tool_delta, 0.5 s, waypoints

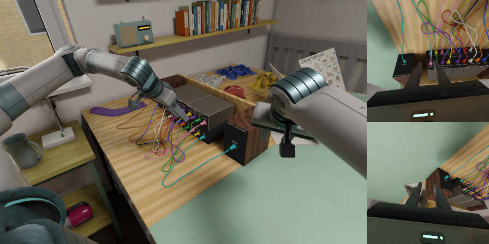R 237 357 454, 20 81 56, -90 -8 43, 40. L -33 380 655, 43 82 38, -66 0 75, 40. Base. Camera 595, -3 53 85, 100 7 0

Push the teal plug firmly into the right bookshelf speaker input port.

R529475472509502498500 L502512491499500500500 B500500500
